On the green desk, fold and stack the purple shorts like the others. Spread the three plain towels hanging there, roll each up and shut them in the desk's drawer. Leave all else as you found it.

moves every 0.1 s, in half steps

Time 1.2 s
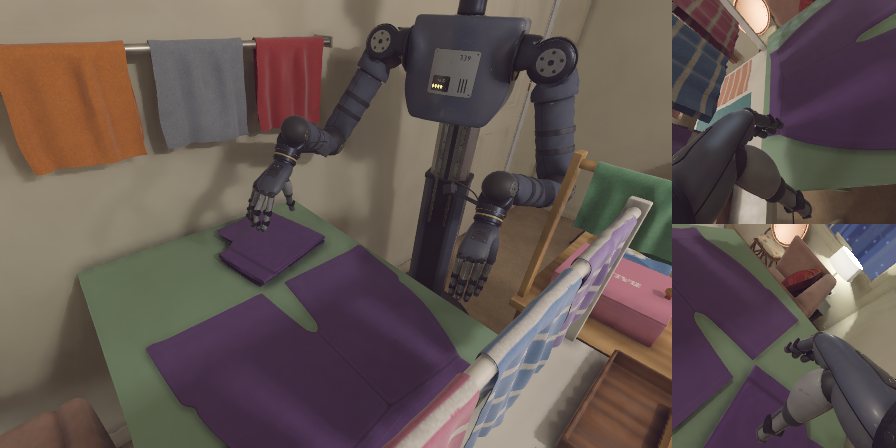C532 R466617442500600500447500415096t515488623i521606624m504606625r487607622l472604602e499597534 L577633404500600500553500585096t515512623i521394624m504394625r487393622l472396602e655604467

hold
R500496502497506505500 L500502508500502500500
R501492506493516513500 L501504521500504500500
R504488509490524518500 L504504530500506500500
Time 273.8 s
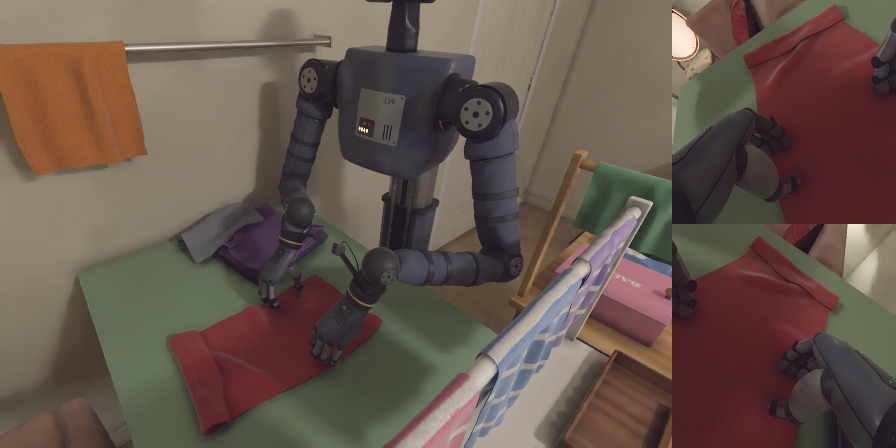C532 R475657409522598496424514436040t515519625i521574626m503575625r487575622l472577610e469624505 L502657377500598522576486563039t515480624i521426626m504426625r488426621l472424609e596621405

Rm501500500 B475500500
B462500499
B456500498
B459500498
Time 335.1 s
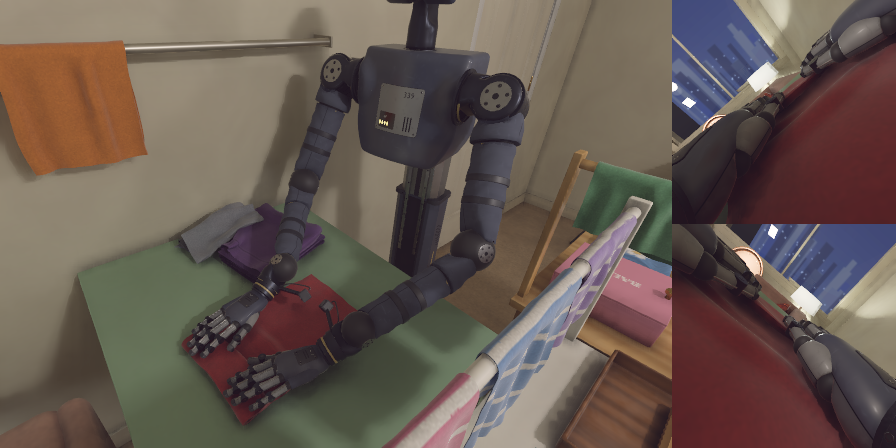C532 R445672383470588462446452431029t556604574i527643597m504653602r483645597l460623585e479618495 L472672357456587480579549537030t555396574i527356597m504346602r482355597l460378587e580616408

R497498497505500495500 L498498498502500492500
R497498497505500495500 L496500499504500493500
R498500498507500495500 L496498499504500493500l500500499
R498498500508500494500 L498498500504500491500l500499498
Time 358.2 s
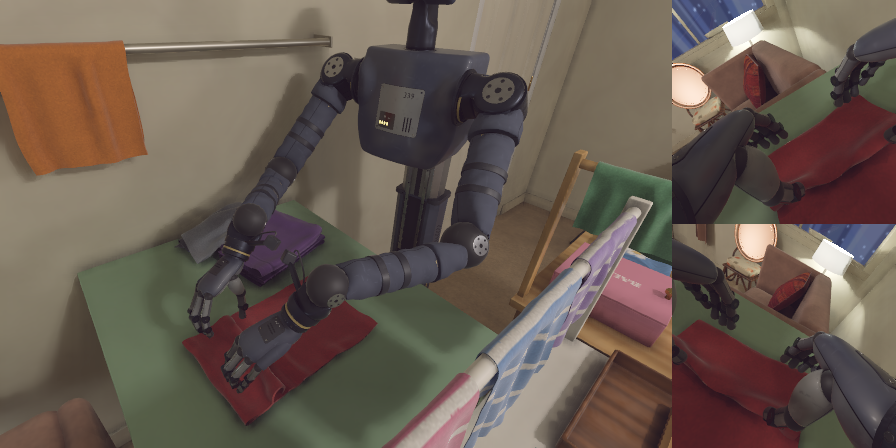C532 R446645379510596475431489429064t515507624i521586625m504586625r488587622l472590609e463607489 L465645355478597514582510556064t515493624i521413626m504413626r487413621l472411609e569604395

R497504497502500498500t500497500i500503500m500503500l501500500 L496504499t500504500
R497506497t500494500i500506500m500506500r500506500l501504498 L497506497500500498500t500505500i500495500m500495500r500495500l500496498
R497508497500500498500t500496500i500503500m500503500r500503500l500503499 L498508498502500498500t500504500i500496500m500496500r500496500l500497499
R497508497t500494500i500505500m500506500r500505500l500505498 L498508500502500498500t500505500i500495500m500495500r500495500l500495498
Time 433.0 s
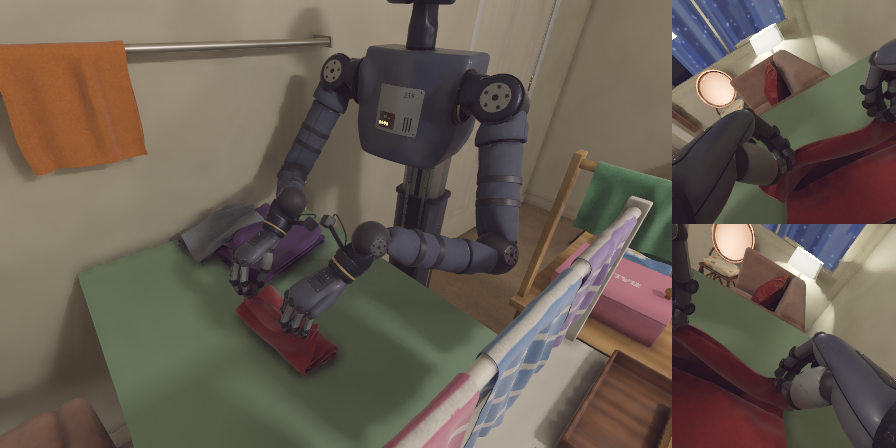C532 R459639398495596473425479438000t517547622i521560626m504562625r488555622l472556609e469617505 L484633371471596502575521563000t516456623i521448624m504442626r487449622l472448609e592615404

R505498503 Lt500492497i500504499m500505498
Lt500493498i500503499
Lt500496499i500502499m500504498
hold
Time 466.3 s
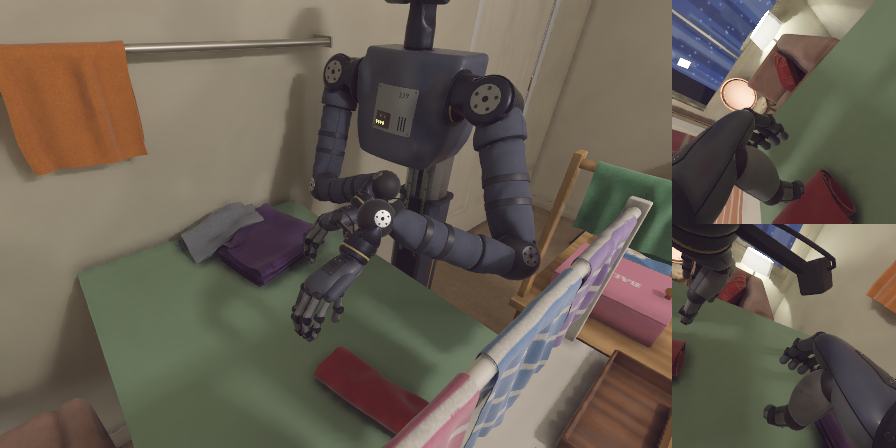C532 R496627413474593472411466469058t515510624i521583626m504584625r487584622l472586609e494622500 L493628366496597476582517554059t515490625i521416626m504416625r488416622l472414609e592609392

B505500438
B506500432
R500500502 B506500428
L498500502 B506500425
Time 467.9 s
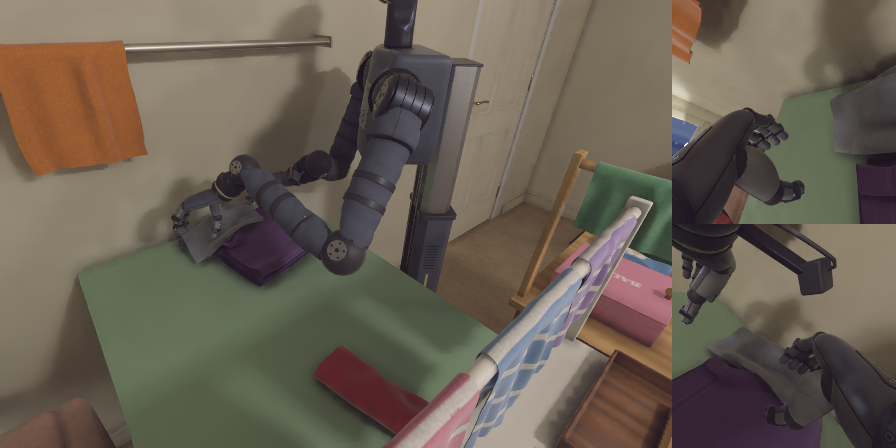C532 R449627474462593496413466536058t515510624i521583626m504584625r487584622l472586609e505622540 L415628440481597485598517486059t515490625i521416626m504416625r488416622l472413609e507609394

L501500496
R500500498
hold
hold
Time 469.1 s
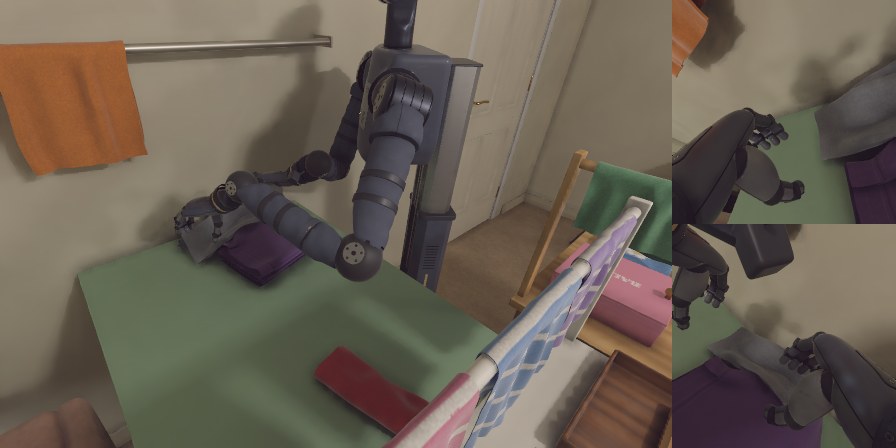C532 R449627473462593496413466535058t515510624i521583626m504584625r487584622l472586609e505622539 L417630441476597507590525464059t515490625i521416626m504416625r488416622l472413609e514603383

L506504499516524504500
L506506499516524504500
L504506499518524504500
L504506499518524504500
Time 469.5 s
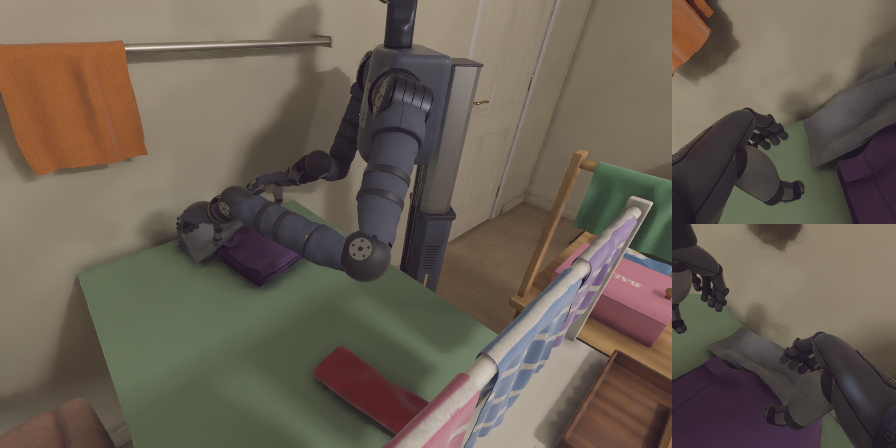C532 R449627473462592496413466535058t515510624i521583626m504584625r487584622l472586609e505622539 L418631441476594524581533452059t515490625i521416626m504416625r488416622l472413609e516597376

L504506499516524504500
L504506499516524504500
L504504501516522504500
L502502500510514502500
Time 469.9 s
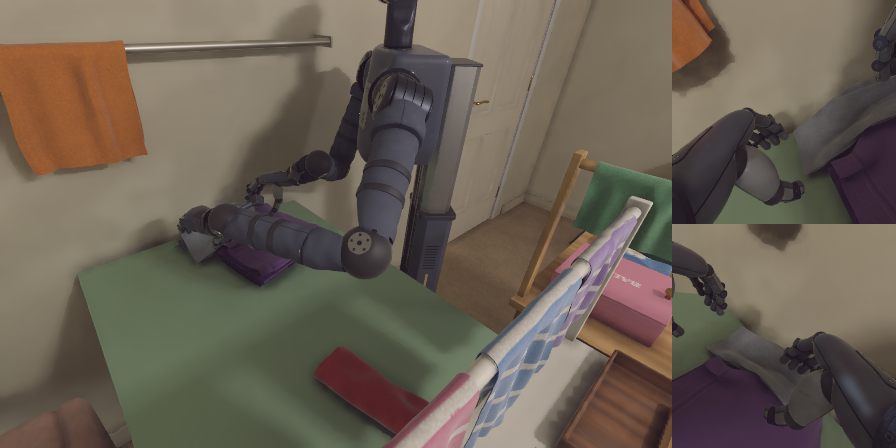C532 R449627473462593496413466535058t515510624i521583626m504584625r487584622l472586609e505622539 L419632442479590538571541442059t515490625i521416626m504416625r488416622l472413609e516593373

hold
hold
hold
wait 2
L502500502
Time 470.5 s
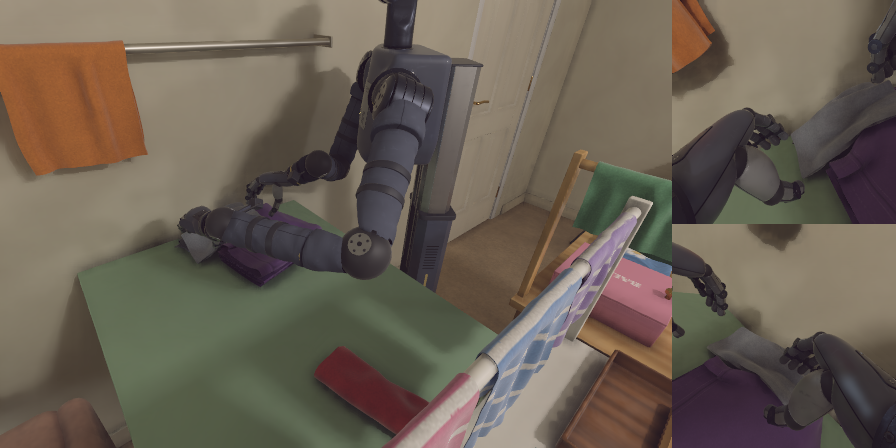C532 R449627473462593496413466535058t515510624i521583626m504584625r487584622l472586609e505622539 L419632442480589540569542441059t515490625i521416626m504416625r488416622l472413609e516594374

hold
hold
hold
L486522517500502500500
L474544533500506500500
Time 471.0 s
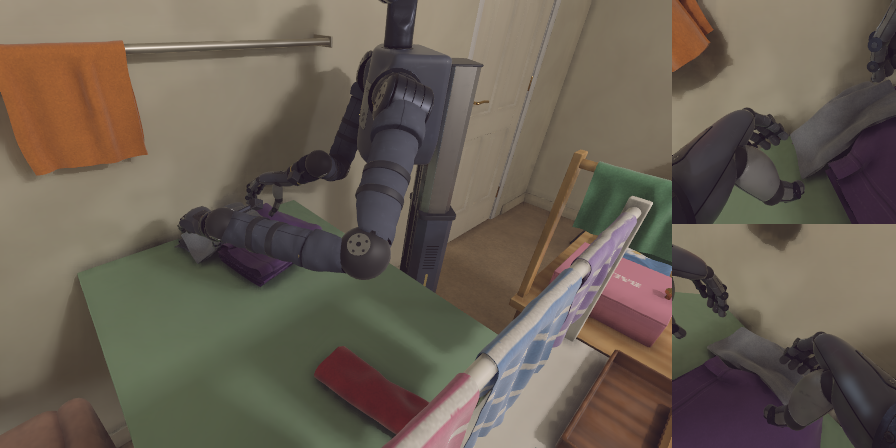C532 R449627473462592496413466535058t515510624i521583626m504584625r487584622l472586609e505622539 L418634443480589540569542441059t515490625i521416626m504416625r488416622l472413609e514596375

L473548539500506500500
L474544533500506500500t500499500
L479542528500506502500t500500499
L482538525500506502500t500500499
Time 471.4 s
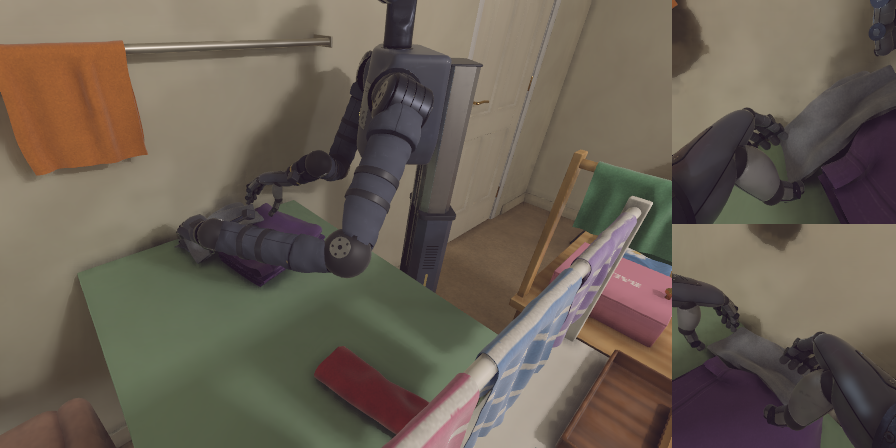C532 R449627473462593496413466535058t515510624i521583626m504584625r487584622l472586609e505622539 L412644451482589541566542437058t515489624i521416626m504416625r488416622l472413609e508603385

L485534519500506500500t500501500
L489530514500506500500
L491528510
L494526507
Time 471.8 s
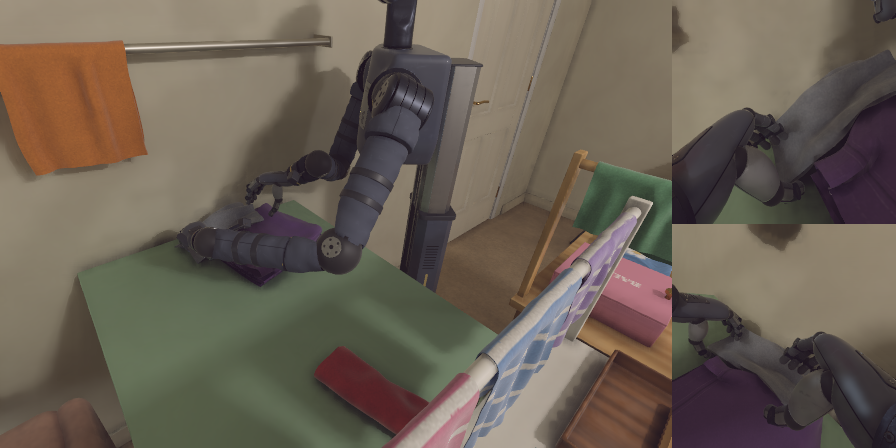C532 R449627473462593496413466535058t515510624i521583626m504584625r487584622l472586609e505622539 L410652455484589542563542435059t515490624i521416626m504416625r488416622l472413609e504606391

L497522505
L497516505t500497500i500503500m500503500r500503500l500503500
L497508503503500503500t500493500m500502500r500506500l500506500
L497504503505500507500t500497500m500503500r500503500l500504500
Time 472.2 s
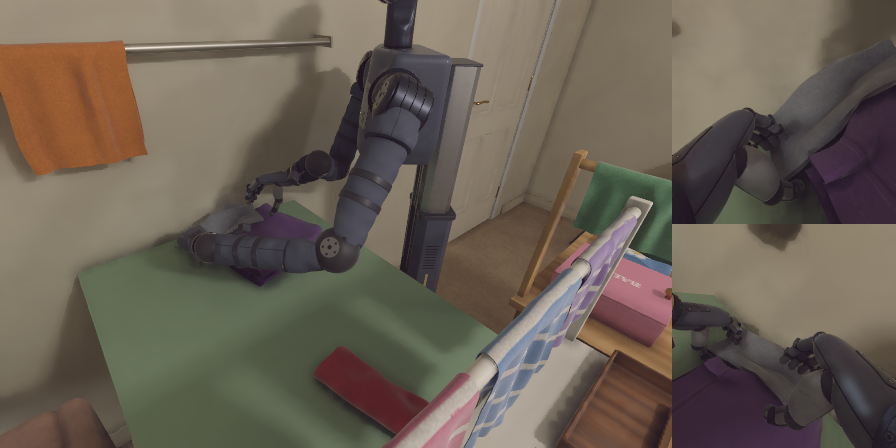C532 R449627473462593496413466535058t515510624i521583626m504584625r487584622l472586609e505622539 L409655455483589543563544436054t515488624i521418626m504418625r488418622l472417609e504608394

L497502505506500508500t500496500i500502500r500505500l500505500
L497502505506500508500t501489499i500507499m500504499r500505500l500504500
L497504505506500508500t501480497i500511499m500506499
L495502505509500506500t502472493i500516497m500510498r500504500l500504500
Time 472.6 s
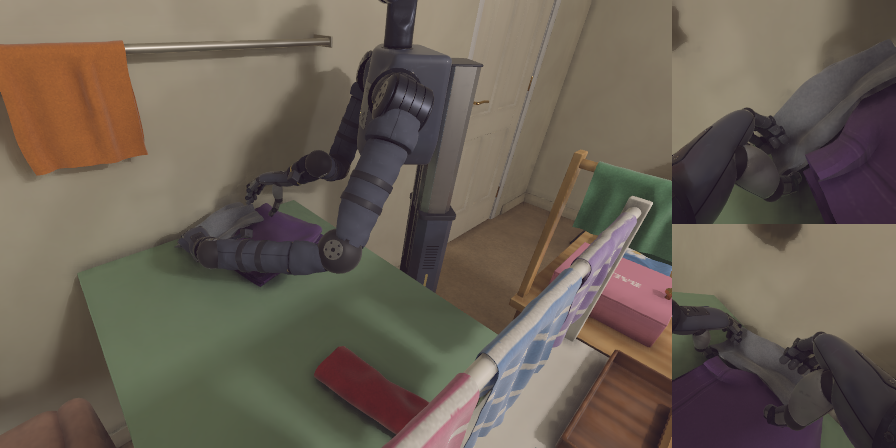C532 R449627473462593496413466535058t515510624i521583626m504584625r487584622l472586609e505622539 L408656457478585547560550438037t516475623i521426625m504422625r488424622l472422609e505611398

L495500505509500506500t502477493i500514497m500510498r500506500l500506500
L496500507506500508500t499513503i500497501m500502501r500501500l500501500
Ll500499500
Lt498522505i500491502
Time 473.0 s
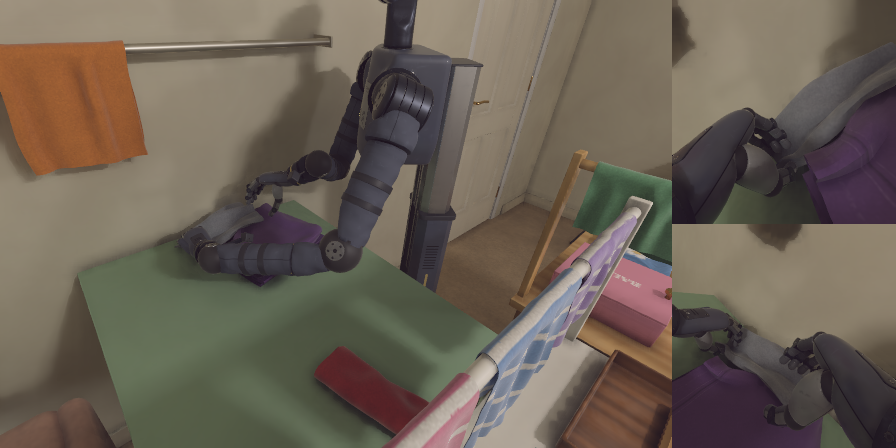C532 R449627473462593496413466535058t515510624i521583626m504584625r487584622l472586609e505622539 L407655458474582552557556440028t516472623i521430625m504428625r488427622l472425609e506613401

Lt499508501
Lt500502500i500499500
hold
Lt500498500i500503500m500502500r500503499l500503500
L500502502495500495500t500491499i500504500r500506499l500506500
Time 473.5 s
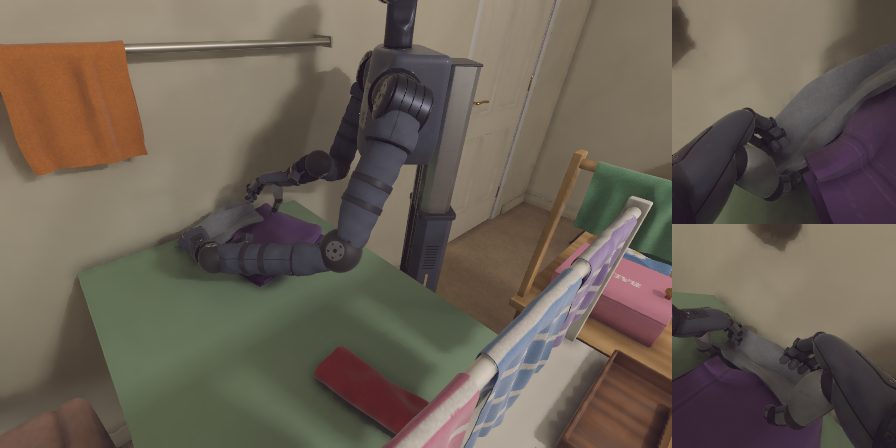C532 R449627473462593496413466535058t515510624i521583626m504584625r487584622l472586609e505622539 L407656458475582551558555440034t515478624i521429625m504428625r488428622l472426609e506613401

L498504502490500490500t501480495i500509498m500505499
L498502502488500489500t503472491i500514496m500508498r500505500l500504500
L498502500486500489500t502477492i500513497m500508498r500504500l500504500
L500502502487500487500m500506498r500504500l500504500
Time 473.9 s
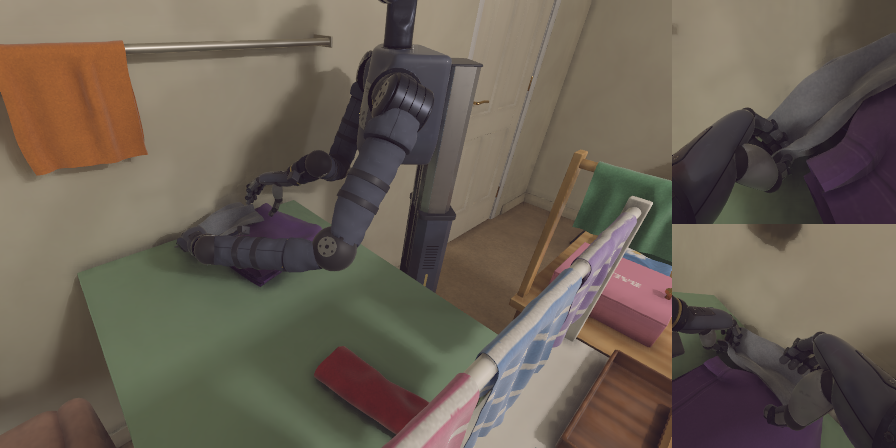C532 R449627473462593496413466535058t515510624i521583626m504584625r487584622l472586609e505622539 L407657458483589543562544435003t516456619i521438623m504436623r488434621l472432609e502609398

L498500502489500487500i499508498m500505499r500504500l500504500
L498500500492500492500t501490496i499510497m500505499r500504500l500504500
L500500500495500495500t501489496r500503500
L502500500497500495500i500511497m500505499r500503500l500503500
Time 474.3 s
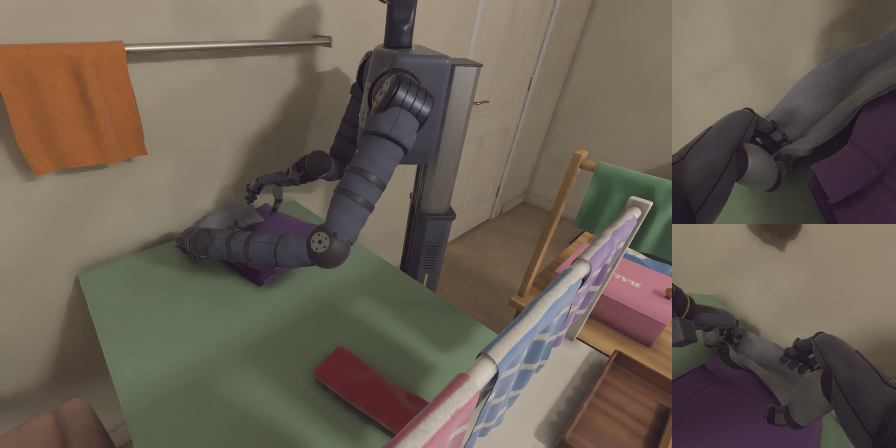C532 R449627473462593496413466535058t515510624i521583626m504584625r487584622l472586609e505622539 L407657458488592538565536433002t516455619i521438624m504438623r488439621l472437609e499606396

L502500498497500497500t502488495i500512497
L502500498497500497500t502487495m500506499r500502500l501502500
L502498498497500497500i499513496r500502500l501502500
L502500498497500497500t501485493m501506498r500503500l500503500
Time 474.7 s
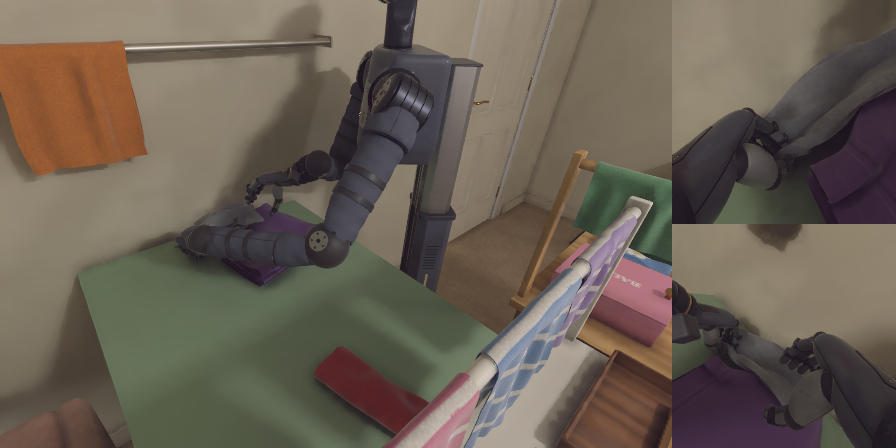C532 R449627473462593496413466535058t515510624i521583626m504584625r487584622l472586609e505622539 L408657457490593535566533432001t517456620i521439625m504439625r488441621l473440609e499605395

L502500498497500497500i499514495m501507498
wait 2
L500500500t502484493i499514495r500501500l500501500
Lm500507497
Li499515495
Lr500501500
Lt502483492m500508497l500501500
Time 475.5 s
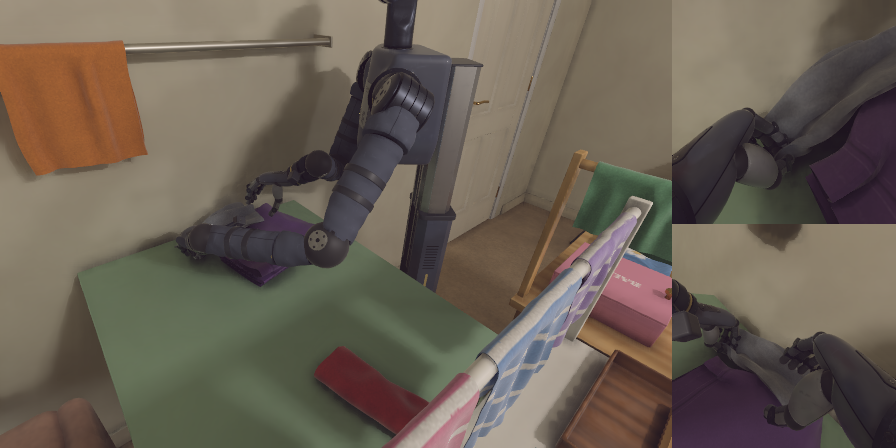C532 R449627473462593496413466535058t515510624i521583626m504584625r487584622l472586609e505622539 L408657457491594534566531432001t517456621i521439625m504440625r488445621l472443609e498605395

hold
hold
L500486500502500500500i499516494r500501500
L498472498503500503500
L499466496503500505500
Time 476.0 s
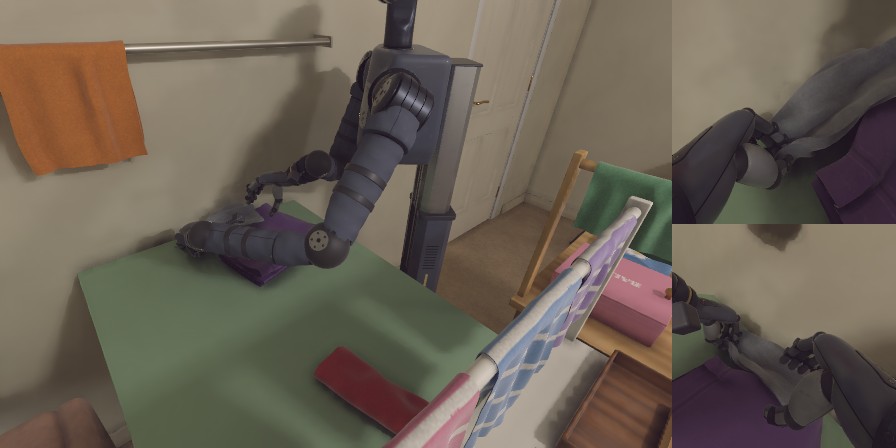C532 R449627473462593496413466535058t515510624i521583626m504584625r487584622l472586609e505622539 L407653457490593536565533432001t517456621i521439625m504440625r488446621l472443609e499604393

L503466497503500505500
L503464497505500503500
L502464498505500503500
L503464497505500505500
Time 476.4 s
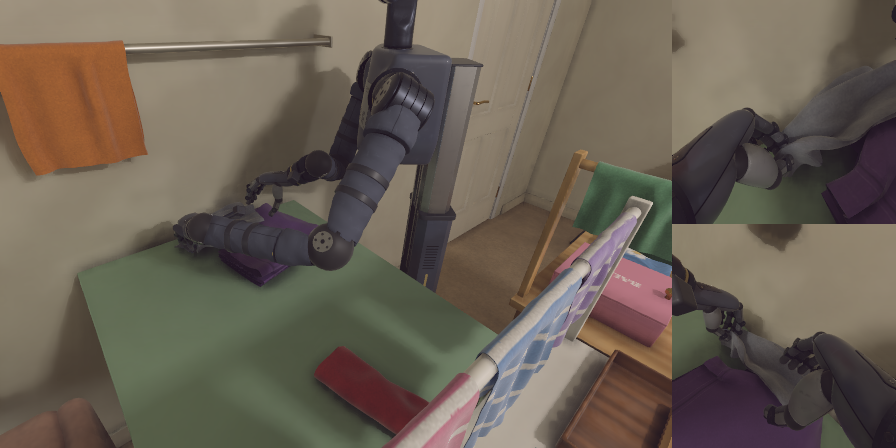C532 R449627473462593496413466535058t515510624i521583626m504584625r487584622l472586609e505622539 L408645456487591539564538433001t517455621i521439625m504440625r488446621l472443609e500603390

L503464497505498505500
L505464497505498503500e509488479
L507462495505498505500
L509462496505498505500
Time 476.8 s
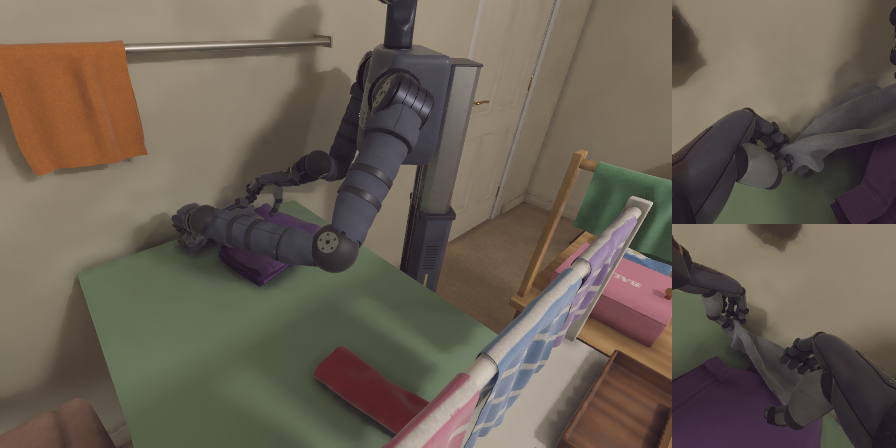C532 R449627473462593496413466535058t515510624i521583626m504584625r487584622l472586609e505622539 L409637455482589542564543436001t517455621i521439625m504440625r488446621l472443609e502601386

L509462496505498505500
L509460496505498503500
L507462495505498503500
L505476497
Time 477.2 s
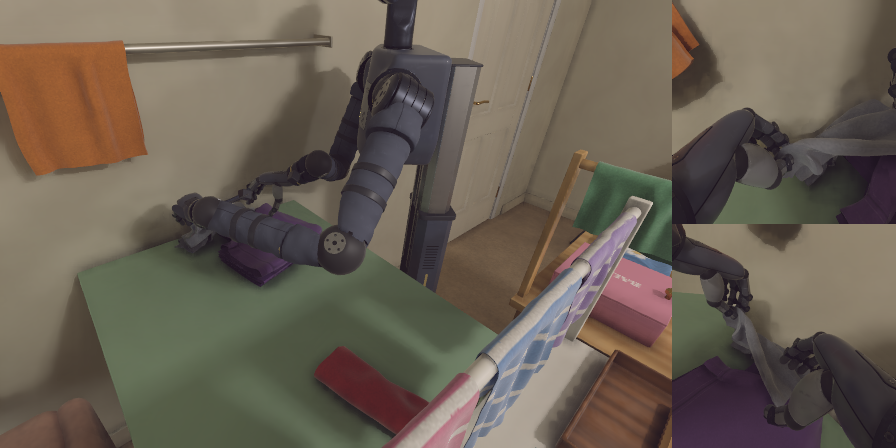C532 R449627473462593496413466535058t515510624i521583626m504584625r487584622l472586609e505622539 L411628455479587545564547439001t517455621i521439625m504440625r488446621l472443609e505599382

hold
hold
hold
hold
R482512508497506497500t500502500i500498500m500498500r500498500l501498500e486494507
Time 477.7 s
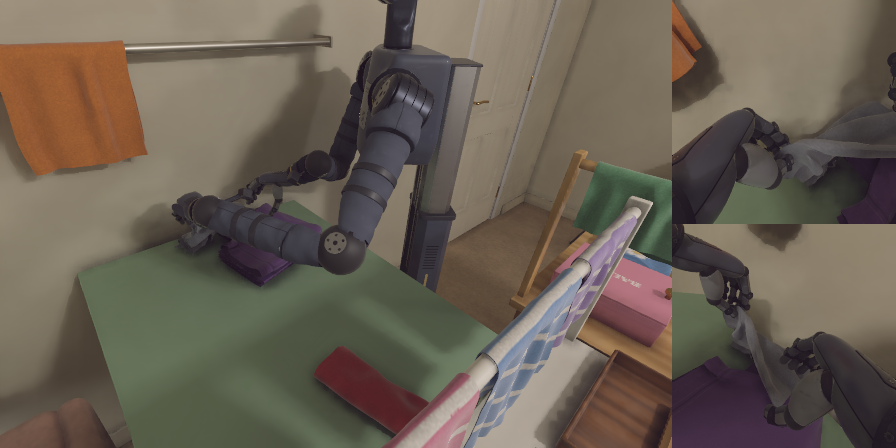C532 R449627473463593496413466536058t515510624i521583626m504584625r487584622l472586609e505622539 L411628454479587545564547439001t517455621i521439625m504440625r488446621l472443609e505599382

R462524516493514496500t500505500m500499500r500496500l501496500e471490512
R457528517491516494500t500504500i500497500m500497500l500497500e469488511
R462526516489516493500t500504500m500499500r500496500l500496500e480492506
R472524514491516496500t500508500i500496500m500497500e487494503
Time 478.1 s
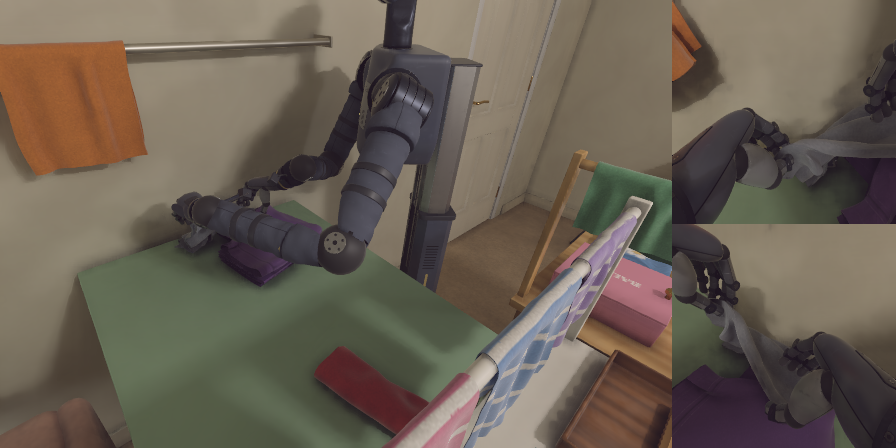C532 R440633477466594494417473549051t515515624i521580626m504581625r487579622l473581609e499620541 L411628454479587545564547439001t517455621i521439625m504440625r488446621l472443609e505599382

R481524512493516496500t500501500i500499500m500499500r500498500e494498501
R485524511495512495500t500504500i500497500m500498500l500499500
R490524508497506495500t500499500m500497500
R492522506497502497500t500504500i500497500m500499500
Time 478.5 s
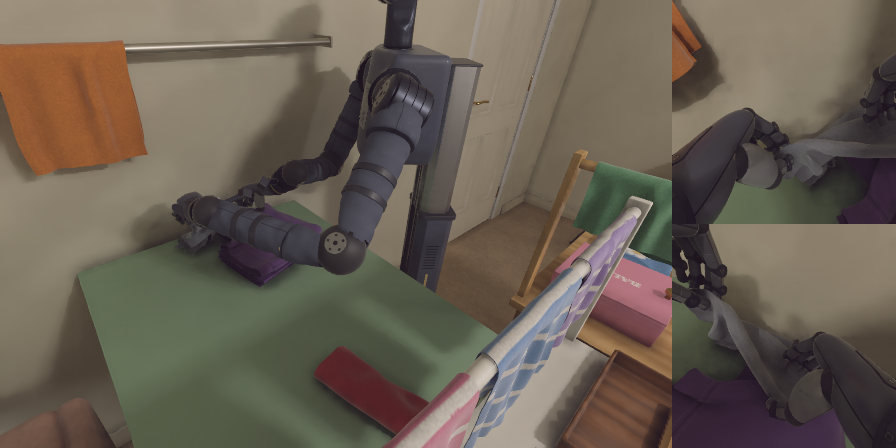C532 R437639479468595493420477556044t515518624i521577626m504578625r487578622l473580609e499620541 L411628454479587545564547439001t517455621i521439625m504440625r488446621l472443609e505599382

R494522507498502500500t500499500i500499500m500498500r500499500l500499500
R497522505498502498500m500498500
R497520503498502498500
R500512502
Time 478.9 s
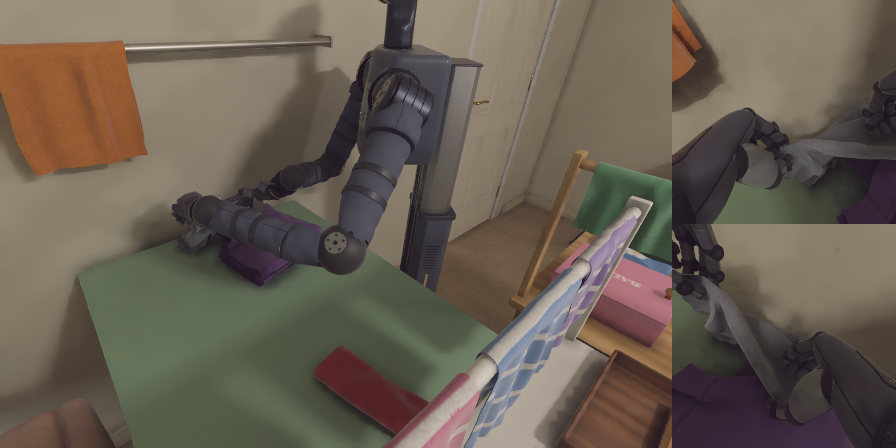C532 R436643480470595492421479557044t515518624i521576626m504576625r487577622l472579609e500621542 L411628454479587545564547439001t517455621i521439625m504440625r488446621l472443609e505599382

hold
hold
hold
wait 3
R494504499497502495500t500502500i500498500m500498500r500498500l500498500
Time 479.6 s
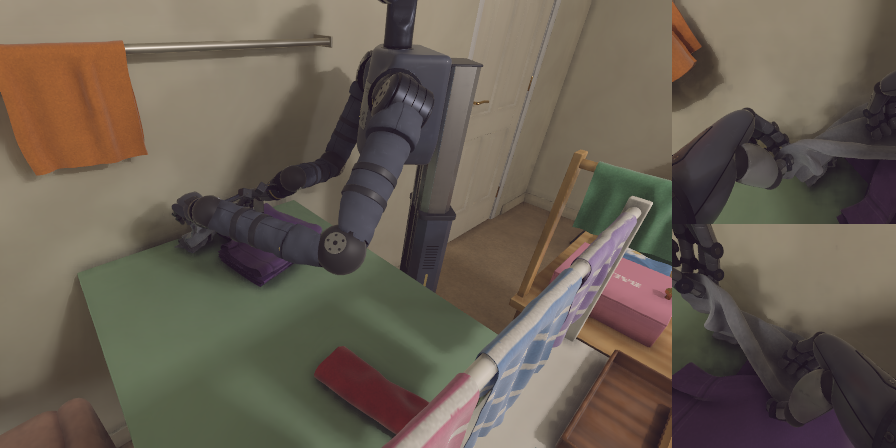C532 R436643480470595492421480557044t515517624i521576626m504576625r487577622l472579609e501621542 L411628454479587545564547439001t517455621i521439625m504440625r488446621l472443609e505599382

R489508495494502492500t501509499i500495499r500493500l500494500
R489506495494502492500t501519496i499489498m500495499l500494500e488494497
R493504496494502492500t502528492i499485497m500492498r500494500l500494500e483492502
R496502499t502523493i499486497m500491498r500495500l500495500
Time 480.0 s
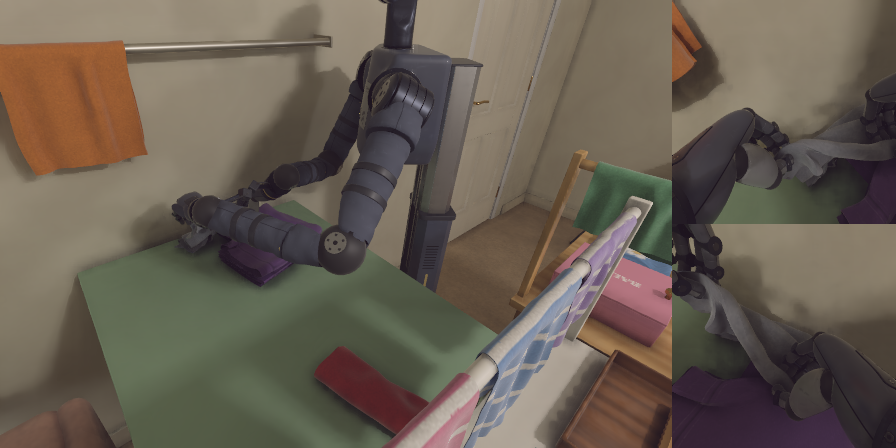C532 R434645479475596488421487560010t516540619i520563623m504569624r487570622l472571609e499620542 L411628454479587545564547439001t517455621i521439625m504440625r488446621l472443609e505599382

Rt501515496i500490498m500492499r500495500l500495500
Rt500507498i500493498m500494499r500494500l500494500
Rt500506499i500492499m500496500r500494499l500495500
Rt500504499m500496500r500495499l500495500
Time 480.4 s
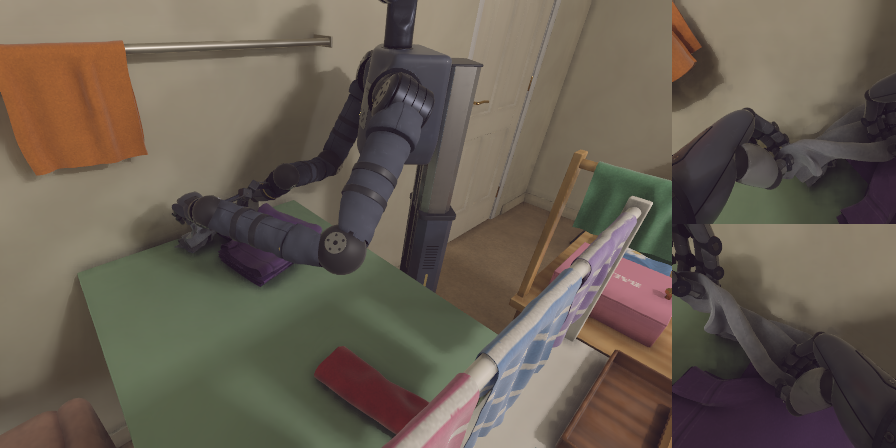C532 R434645479475596488421487560003t517544620i521561624m504563624r487563622l472565609e498619542 L411628454479587545564547439001t517455621i521439625m504440625r488446621l472443609e505599382

R500500502502500500500t500506498i500492498r500496500
Ri500491497m500495499r500496500l500496500
R500498500t500509497i500490497
R500498498502500502500t501513495i500488496m500494498
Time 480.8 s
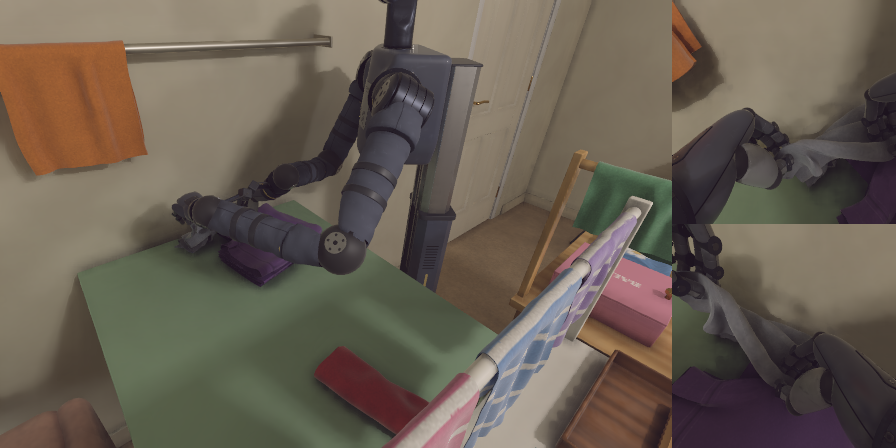C532 R434645479475596489421486560002t517543620i521561624m504561624r487559622l472560609e498619542 L411628454479587545564547439001t517455621i521439625m504440625r488446621l472443609e505599382

R502498498503500505500t501514494i499487496r500498500l500499500
R502498498503500505500t501514494m501494498l500498500
R504498499503500505500t501515493i499486495m501493498r500498500
R504496499503500505500
